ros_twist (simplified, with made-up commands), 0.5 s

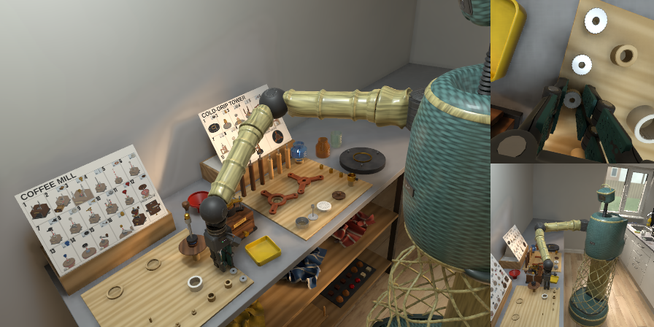R 763 -76 34, 1 -1 -100, 73 68 0, 23. Base. Camera 585 813 968, 6 -85 -52, -99 0 -11

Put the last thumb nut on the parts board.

twist: {linear: {x: 0.000, y: 0.000, z: 0.000}, angular: {x: 0.00, y: 0.00, z: 0.00}}
gripper: {position: 0.061}
cmd_vel: {linear: {x: 0.000, y: 0.000}, angular: {z: 0.000}}
